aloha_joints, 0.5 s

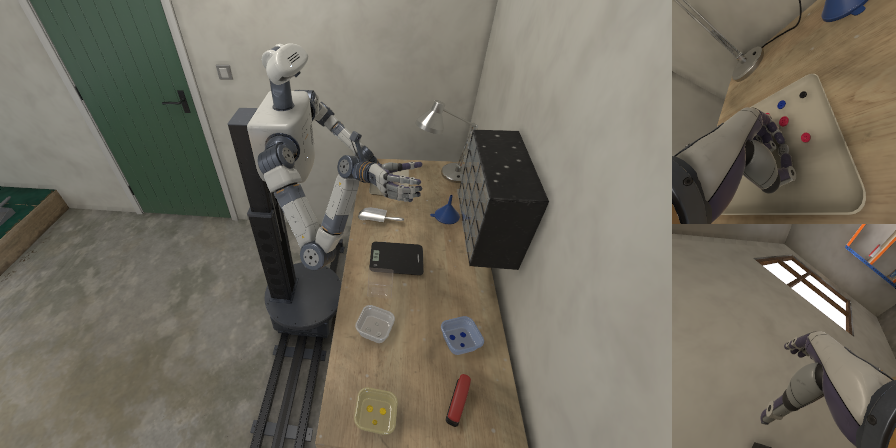R joints 31 34 4 136 -21 -79 116, 522 -418 616, 99 -4 16, -6 -98 16, 96, tips 15 -12 123, 21 106 124, 4 106 125, -13 107 122, -28 104 102. L joints 0 57 -40 111 5 -55 74, 425 331 0, 1 0 -100, -97 -26 -1, 8, tips 17 -30 107, 18 -61 108, 6 -43 75, -10 -40 66, -21 -39 60. Torso joints 803. Base. Camera 455 -1227 1188, -14 72 -68, 99 15 -5
[0.000, 1.003, -0.702, 1.931, 0.084, -0.955, 1.295, 0.08, 0.017, -0.030, 0.107, 0.018, -0.061, 0.108, 0.006, -0.043, 0.075, -0.010, -0.040, 0.066, -0.021, -0.039, 0.060, 0.533, 0.592, 0.069, 2.367, -0.373, -1.379, 2.019, 1.00, 0.015, -0.012, 0.123, 0.021, 0.106, 0.124, 0.004, 0.106, 0.125, -0.013, 0.107, 0.122, -0.028, 0.104, 0.102, 0.803, 0.000, 0.000, 0.000]

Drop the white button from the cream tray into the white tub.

[-0.002, 1.025, -0.693, 1.962, 0.102, -0.973, 1.294, 0.00, 0.018, -0.033, 0.105, 0.018, -0.057, 0.106, 0.006, -0.043, 0.069, -0.009, -0.040, 0.061, -0.020, -0.039, 0.055, 0.533, 0.593, 0.070, 2.368, -0.372, -1.380, 2.018, 1.00, 0.015, -0.012, 0.123, 0.021, 0.106, 0.124, 0.004, 0.106, 0.125, -0.013, 0.107, 0.122, -0.028, 0.104, 0.102, 0.803, 0.000, 0.000, 0.000]
